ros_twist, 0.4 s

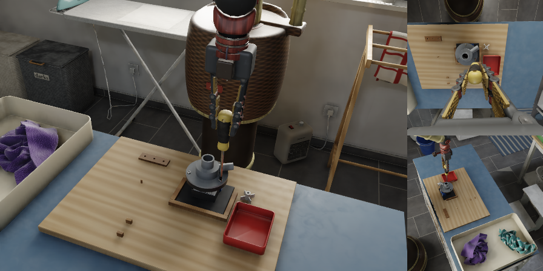R 626 211 286, -1 0 -100, -14 99 0, 31. Camera 1292 458 759, -74 -33 -59, -44 90 4

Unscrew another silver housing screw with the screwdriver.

twist: {linear: {x: -0.009, y: 0.008, z: 0.000}, angular: {x: 0.02, y: 0.00, z: 2.24}}
gripper: {position: 0.000}
